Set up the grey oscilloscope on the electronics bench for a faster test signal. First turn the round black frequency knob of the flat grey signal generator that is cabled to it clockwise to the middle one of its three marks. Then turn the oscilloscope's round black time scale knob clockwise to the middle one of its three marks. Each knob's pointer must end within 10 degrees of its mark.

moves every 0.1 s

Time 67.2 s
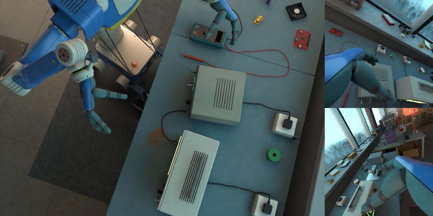C577 R461726303580549467459506409096t515488623i521606624m504606625e369754340 L551756382477541412410456503096t515512623i521394624m504394625e562771491

R500498502 L500499502
B500497501
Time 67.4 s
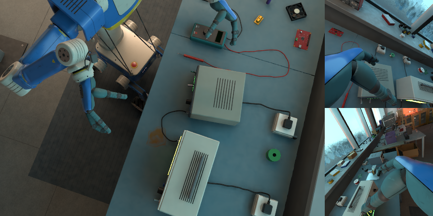C577 R462726303580549467459506409096t515488623i521606624m504606625e369753340 L551756382477542412410456503096t515512623i521394624m504394625e562771491

B500490503
B499479506
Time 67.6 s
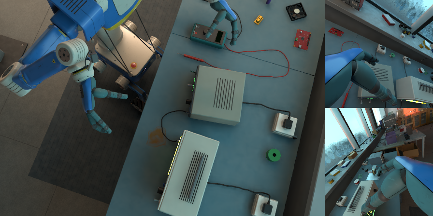C577 R462725303580549467459505409096t515488623i521606624m504606625e368753339 L551756382477541412410456503096t515512623i521394624m504394625e561771490

L497498498 B499467509
B499457511
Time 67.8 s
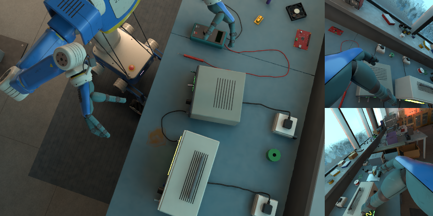C577 R461725300581550468460505408096t515488623i521606624m504606625e366753333 L549756380478541411410456502096t515512623i521394624m504394625e557771487

B499448514
B499441516
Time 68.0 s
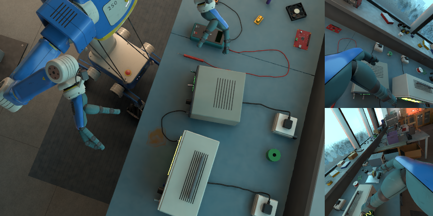C577 R456725288582549470462506408096t515488623i521606624m504606625e362754324 L542756371480541411410456500096t515512623i521394624m504394625e551770480

B499436518
B499433519
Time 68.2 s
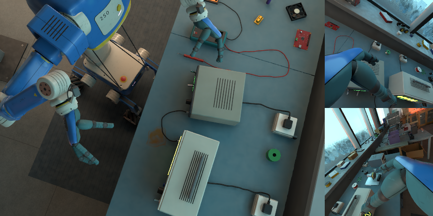C577 R452726277582549472465506407096t515488623i521606624m504606625e358754311 L536756362483542411410456497096t515512623i521394624m504394625e542770473

L500499501 B499430520
B499429520
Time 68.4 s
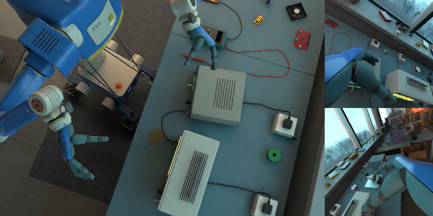C577 R449725266583549475468506406096t515488623i521606624m504606625e354753297 L531756353485541410410456495096t515512623i521394624m504394625e533770464

B499431519
B499434518
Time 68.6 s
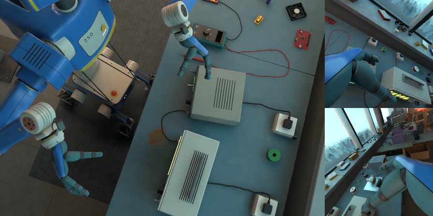C577 R445726255584549477470506405096t515488623i521606624m504606625e350753283 L525756344488542410410456492096t515512623i521394624m504394625e524770456

B500439516
B500446515
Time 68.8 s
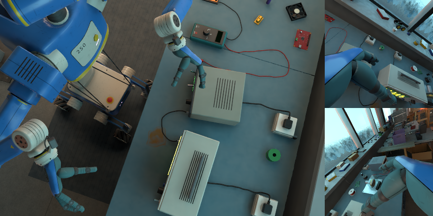C577 R443726246584549479472506404096t515488623i521606624m504606625e347753271 L521756337489542410410457490096t515512623i521394624m504394625e517770447

B499453513
B499463511
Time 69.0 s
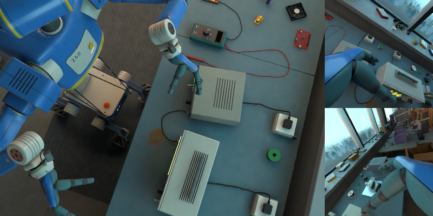C577 R441726237585549481474506404096t515488623i521606624m504606625e345753261 L517756329492542410411456488096t515512623i521394624m504394625e511771441

B499473507
B500484504
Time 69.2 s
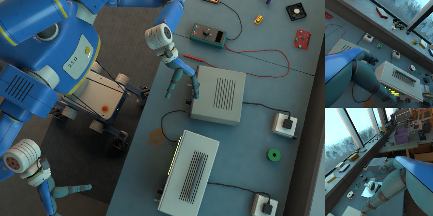C577 R440726233585549481475506403096t515488623i521606624m504606625e344753255 L515756326492542410411457487096t515512623i521394624m504394625e508771437

hold
hold
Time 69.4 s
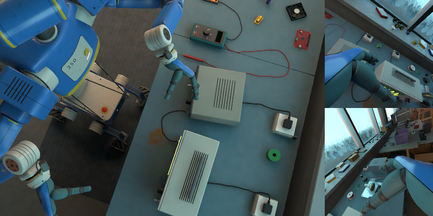C577 R440726233585549482475506403096t515488623i521606624m504606625e343752253 L515756326493542409411457487096t515512623i521394624m504394625e507771436

hold
hold
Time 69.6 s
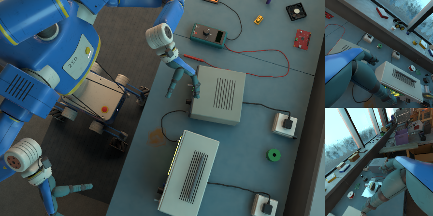C577 R441725234585549481475506403096t515488623i521606624m504606625e343752253 L516756327492541409411456488096t515512623i521394624m504394625e507771437

hold
hold
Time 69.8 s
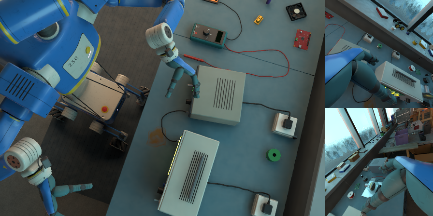C577 R441725234585549481475506403096t515488623i521606624m504606625e343753254 L516756327492541409411456488096t515512623i521394624m504394625e507771436

hold
hold
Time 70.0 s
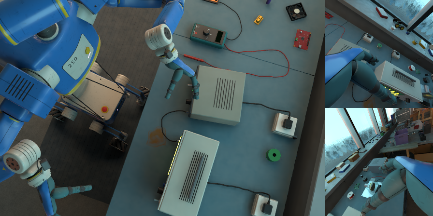C577 R441726233585549481475506403096t515488623i521606624m504606625e343753253 L515756326492542409411456487096t515512623i521394624m504394625e507770435

hold
hold
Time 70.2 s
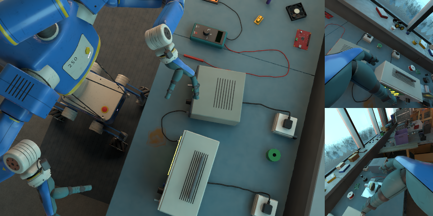C577 R441726233585549481475506403096t515488623i521606624m504606625e343753253 L515756326492542409411456487096t515512623i521394624m504394625e507770435

R502506504501500500500t500508501i500493501m500492500 L497505504499497501500t500492501i500507501m500508500
R505517505503500500500t500512501i500488501m500488500 L495513507499493502500t500489501i500512501m500512500
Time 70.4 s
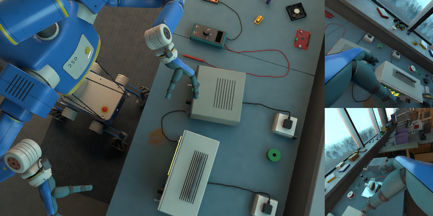C577 R441727234585549482475507403095t515492624i521601625m504602625e343754253 L515757327494541409411456486094t515508624i521399625m504398625e507771436

R509530506505501499500t500513501i500486501m500488500 L492524510498488504500t500487501i500514501m500512500
R512538507506501499500t500512500i500489500m500488500 L490531513497485505500t500488500i500511500m500512500
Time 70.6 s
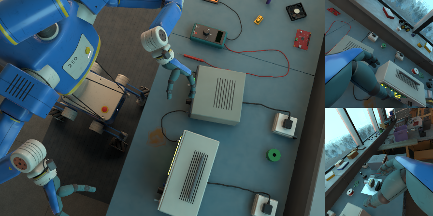C577 R443734235585550483475511404078t515501624i521592626m504594625e343755254 L514762329501540408414453479078t515500624i521408626m504406625e506773436

R514541509506501499500t500512500i500489500m500488500 L489535514497483505500t500488500i500511500m500512500
R515543509507500499500t500512500i500489500m500488500e498507502 L489536514497482506500t500488500i500511500m500512500
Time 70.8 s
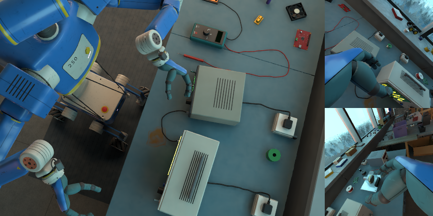C577 R446742236585550484474515405063t515508624i521585626m504586625e342758254 L512769331510538408419450470063t515493624i521415626m504414625e505778437

R516543509507500499500t500511500i500489500m500488500e497502502 L490536513497482506500t500489500i500511500m500512500
R516543508507500500500t500508500i500496500m500498500 L491536513497483506500t500492500i500504500m500502500e495511502
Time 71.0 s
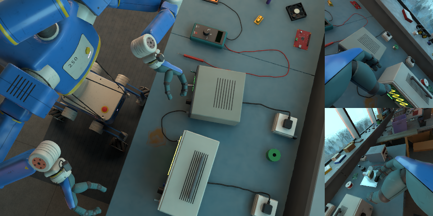C577 R448748237586550486474518405053t515513624i521580626m504581625e342758254 L511774333517537409423447464053t515487625i521420626m504419625e503782437

R517543508507501500500t500502500i500496500m500496500 L492536513497483505500t500498500i500504500m500504500e498500503
R518542507507501499500t500502500i500496500 L494536513497482505500t500499500i500503500e502493504
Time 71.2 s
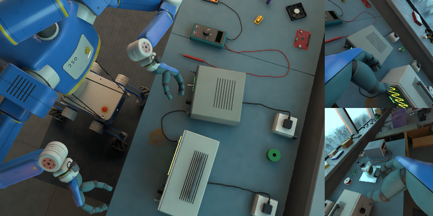C577 R453759239585551489474524407048t515516624i521578626m504579625e342758254 L510783336528535411431443456048t515484625i521422626m504421625e503783438

R519542507507501499500t501513498i500488498m500492499 L495537512497482506500t501488498i500511498m500507499e503494499
R520541506507500499500t500505499i500496499m500498499 L496537512497482506500t500499500i500501500m500502500e503494497
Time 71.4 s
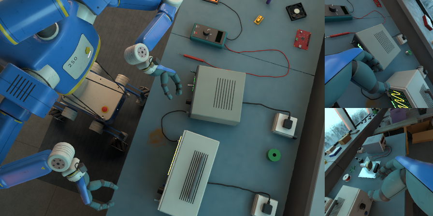C577 R456768240586550491473528408036t516522624i521571625m504575625e343756254 L509790338537535414439439449037t516479624i521428625m504425625e503782438

R519541506507501499500t500498500i500503500m500501500e514496493 L496536511497483506500i500498500e502497494
R519541506507501499500m500502501e518513492 L496537511497482506500e503496492
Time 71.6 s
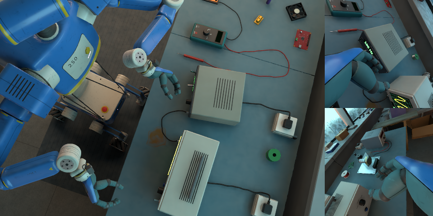C577 R460776241586550492473533409040t515520624i521574625m504576625e345755253 L509797340546534418448436444042t515482624i521425625m504424625e504781437

R520541506507501499500e523535492 L497537511497482506500m500499500e503497490
R522541505507500500500e526553495 L499537511498482506500i500499500e503496489
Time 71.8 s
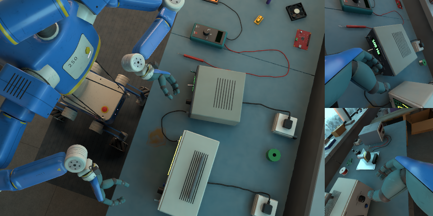C577 R463781242586550494473536411044t515518624i521576625m504577626e349760251 L509803342552534422455433441044t515483624i521424625m504424625e504780435

R523541505507500500500e528562501 L500537510498483506500e502498488
R524541506507500499500e528565507 L501536509497483506500e501498488
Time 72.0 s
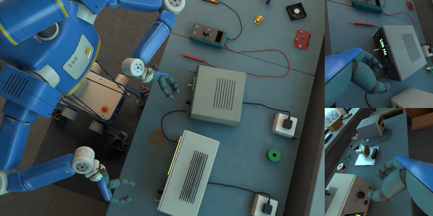C577 R468790242586550496472540413044t515517624i521576625m504577626e354771251 L509810343559535428464431437044t515483624i521424625m504424625e505780433

R524541506507501499500e528564513 L501537510497482506500e501499487
R523539506507501499500e526554515 L501535510497482506500e502498486
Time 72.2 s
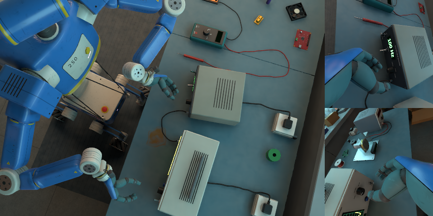C577 R473800244587550498472545415045t515517624i521576625m504577626e359784253 L510819346568536436477428435044t515483625i521424625m504423625e505780431

R520532504506501500500 L502529508498485505500e502496487
R514523503504500500500 L501521505498489504500e503495491
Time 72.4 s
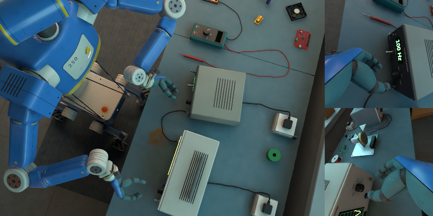C577 R477806244587550500472549417045t515517624i521576625m504577626e363792256 L510825347572538442485426434044t515483624i521424625m504423625e505779428

R508511502502500499500 L501511503e502495494
hold
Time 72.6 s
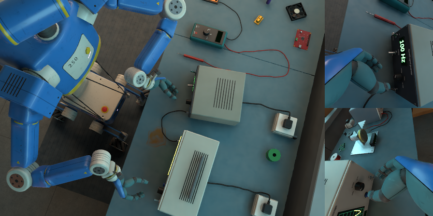C577 R479808245587550501472550418045t515517624i521576625m504577626e365793256 L511827348574538444488426434044t515483625i521424625m504423625e506778427

L499499502
hold
hold
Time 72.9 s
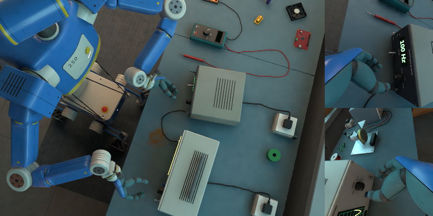C577 R479808245587549501472550418045t515517624i521576625m504577626e365794256 L510827348574538444489426434044t515483624i521424625m504423625e506778427

hold
R499498501
R498497501 L499498501
hold
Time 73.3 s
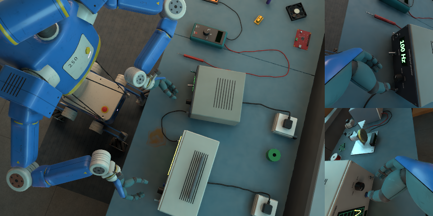C577 R479808245587549501472550418045t515517624i521576625m504577626e365794256 L510827348574538444489426434044t515483625i521424625m504423625e506778427

hold
L500498501
hold
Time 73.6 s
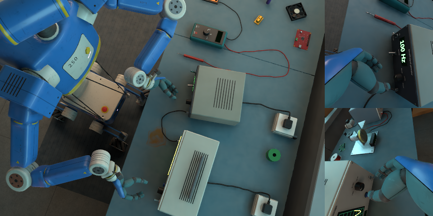C577 R478808245587549501472550418045t515517624i521576625m504577626e365793256 L510827348574538444488426434044t515483624i521424625m504423625e506778426

hold
L508501497t500497500i500502500m500501500e503492498
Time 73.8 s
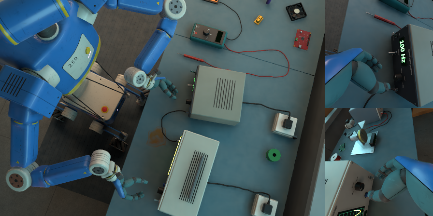C577 R478808244587549501472550418045t515517624i521576625m504577626e365793256 L510827348573538444488426434044t515483624i521424625m504423625e506778427

L518503493t500490498i500506499m500503499e505485495
L526504489t500495500i500503500m500502500e505484494
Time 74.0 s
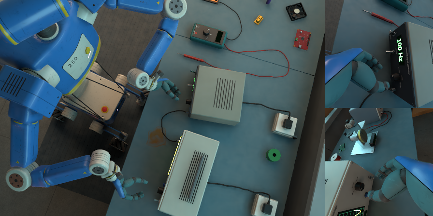C577 R478808245587549501472550418045t515517624i521576625m504577626e365793256 L515828346574538444488426434036t515478624i521427625m504425625e506775426

R500498501 L526505488499500501500t501489498i500507499m500504499
L523504489t500499500i500501500m500501500
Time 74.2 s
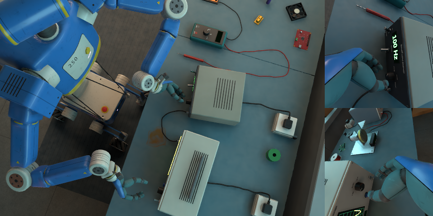C577 R478808244587549501472550418045t515517624i521576625m504577626e365793256 L519829344574538444489426434033t515476624i521428625m504426625e507773425

L518503492t501490498i500507499m500504499
L513501495500500500500t499500501i500502501m500504501
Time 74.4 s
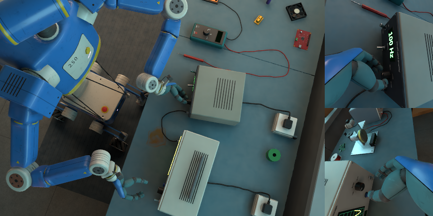C577 R478808245587549501472550418045t515517624i521576625m504577626e365793256 L523830342573538444489425434025t516471623i521432624m504428624e507773424

L508501497i500502501
L504500499t499501502i500502501m500503501
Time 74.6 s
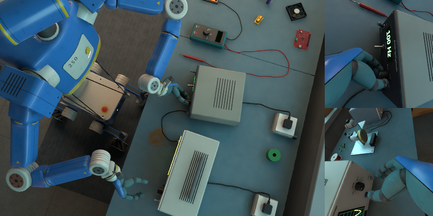C577 R478808245587549501472550418045t515517624i521576625m504577626e365793256 L525830341573538444489425434026t515472624i521432625m504431625e507773424

L502500500t500498501i500505500m500505500
L501499501t500496500i500506500m500505500
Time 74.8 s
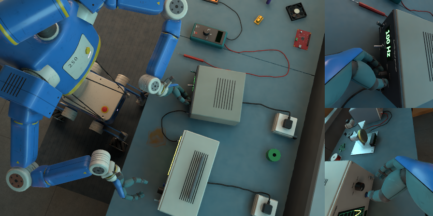C577 R478808244587549501472550418045t515517624i521576625m504577626e365793256 L525830341573539444489425434021t515471625i521435626m504433625e507773424

Lt500495500i500506500m500505500
Lt500499500i500500499m500505500
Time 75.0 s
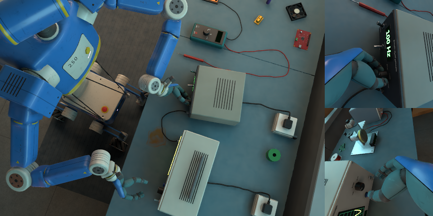C577 R478808245587549501472550418045t515517624i521576625m504577626e365793256 L525830341573539444489425434018t515470625i521436626m504436625e507773424

Li500500499m500505500
Lm500503499
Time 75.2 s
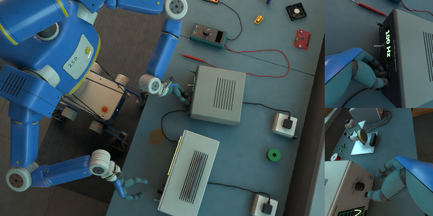C577 R478808245587549501472550418045t515517624i521576625m504577626e365793256 L525830341573539444489425434018t515470625i521435625m504438626e507773424

L500498500503500499500t501486496i500511498m500503498
L500498500509500498500t502477492i499517495m500506497
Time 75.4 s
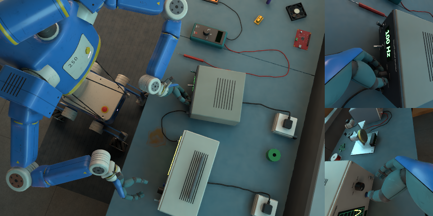C577 R478808245587549501472550418045t515517624i521576625m504577626e365793256 L525830341574540445489427433016t516469624i521437626m504438625e507773423

L499497499515500497500t502476492i499517495e501490476
L499497499519500497500t502475490i499518493m500508496e501480466
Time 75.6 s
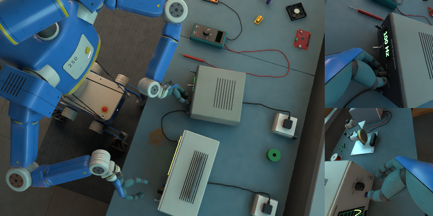C577 R478808245587549501472550418045t515517624i521576625m504577626e365793256 L525830341574544449487435425015t516468624i521437626m504439625e507772419

L499497499521500496500t502472489i499520492m501508496e500472459
L499497499522500496500t502471488i499522492m501509496e497469455
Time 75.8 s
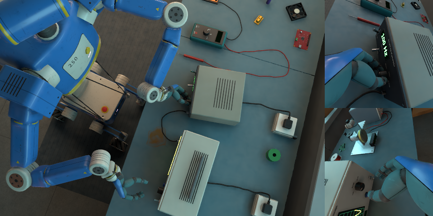C577 R479808245587549501472550418045t515517624i521576625m504577626e365793256 L525830341576549456486446417014t516467624i521437626m504439625e508767412

L499497499522500496500t502470487i499522491e494469456
L499498499521500496500e490472456
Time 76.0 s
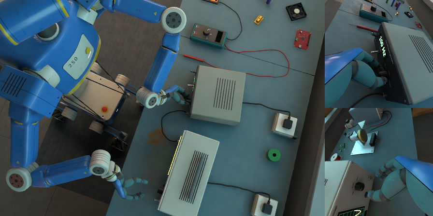C577 R478808244587549501472550418045t515517624i521576625m504577626e365793256 L525830341577553463485459410014t516467624i521437626m504439625e507761404

L499498499521500496500e486475455
L499498499522500496500e483477457
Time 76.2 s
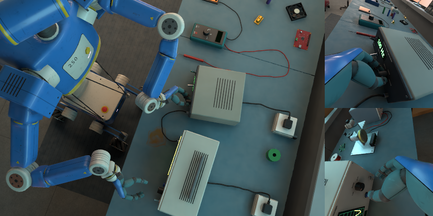C577 R478808244587549501472550418045t515517624i521576625m504577626e365793256 L525830340578555471484472405014t516467624i521437626m504439625e504756395

L499498499522500497500e480482457
L499498499522500496500e477484459
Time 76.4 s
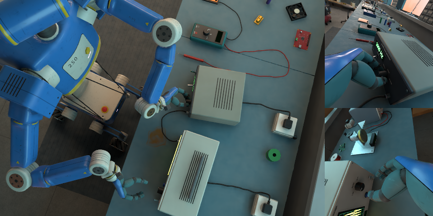C577 R478808244587549501472550418045t515517624i521576625m504577626e365793256 L525830340579557479484487402014t515467624i521437625m504439625e501752387

L499498499522500496500e475490460
L500498499522500496500
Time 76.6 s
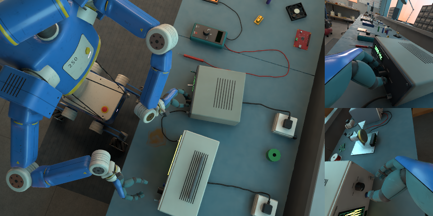C577 R479808244587549501472550418045t515517624i521576625m504577626e365793256 L525830340581557487483502401014t515467624i521437625m504439625e496750379

L499498499520500496500
L499498499518500497500
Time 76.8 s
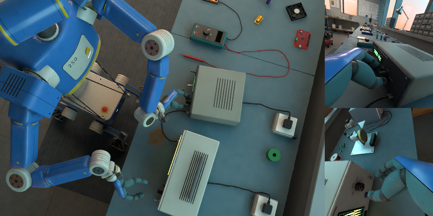C577 R478808244587549501472550418045t515517624i521576625m504577626e365793256 L525830340582557495484515402014t515467624i521438625m504439625e493751374

L499498500514500498500
hold
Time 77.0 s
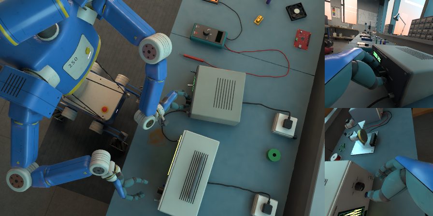C577 R479808244587549501472550418045t515517624i521576625m504577626e365793256 L525830340583556500484524404014t515468624i521438625m504439625e490753371

hold
hold
